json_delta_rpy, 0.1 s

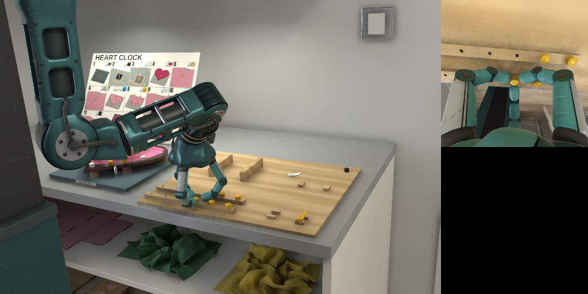R 319 -43 876, 0 0 -100, -34 -94 0, 21, tips 0 -19 136, 16 9 136, -16 9 137. Base. Camera -411 -641 1314, 77 55 -32, 56 -82 -7

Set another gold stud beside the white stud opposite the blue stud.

{}
